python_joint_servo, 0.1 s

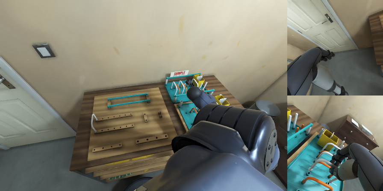R joints -34 34 34 114 -3 -104 100, 188 -627 158, -4 -18 -98, -49 -85 18, 5, tips 15 37 124, 23 58 125, 7 56 126, -10 39 64, -21 40 57. L joints 24 62 9 141 67 -107 42, 392 317 430, 0 0 -100, -100 0 0, 96, tips 15 12 123, 21 -106 124, 4 -106 125, -13 -107 122, -28 -104 102. Torso joints 849. Base. Head -41 49. Camera 109 -52 758, 50 -44 -75, -66 -75 0
right.servo_j([-0.592, 0.587, 0.594, 1.981, -0.056, -1.818, 1.752])
right.gripper.move(0.005)
right.move_thumb(0.015, 0.037, 0.124)
right.move_index(0.023, 0.058, 0.125)
right.move_middle(0.007, 0.056, 0.126)
right.move_ring(-0.010, 0.039, 0.064)
right.move_little(-0.021, 0.040, 0.057)
left.servo_j([0.412, 1.074, 0.151, 2.454, 1.171, -1.870, 0.726])
left.gripper.move(0.096)
left.move_thumb(0.015, 0.012, 0.123)
left.move_index(0.021, -0.106, 0.124)
left.move_middle(0.004, -0.106, 0.125)
left.move_ring(-0.013, -0.107, 0.122)
left.move_little(-0.028, -0.104, 0.102)
torso.move(0.849)
base.move(0.000, 0.000, 0.000)
head.move(-0.722, 0.850)

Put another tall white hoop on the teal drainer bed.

right.servo_j([-0.595, 0.586, 0.593, 1.981, -0.055, -1.814, 1.750])
right.gripper.move(0.000)
right.move_thumb(0.015, 0.040, 0.124)
right.move_index(0.023, 0.056, 0.124)
right.move_middle(0.007, 0.055, 0.125)
